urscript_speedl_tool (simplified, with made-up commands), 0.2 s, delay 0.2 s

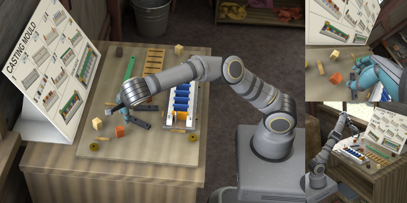R -94 1027 1024, 0 100 0, -29 0 96, 33, tips 13 16 104, 20 62 105, 5 62 106. Base. Camera 1112, -1 69 73, 100 1 0

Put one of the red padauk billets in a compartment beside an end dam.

speedl(in_tool([0.004, -0.002, 0.011, 0.02, 0.00, -0.03]), a=5)
rq_move(150)
set_thumb([0.000, 0.000, 0.000])
set_index([0.000, 0.000, 0.000])
set_middle([0.000, 0.000, 0.000])
set_base([0.000, 0.000, 0.00])
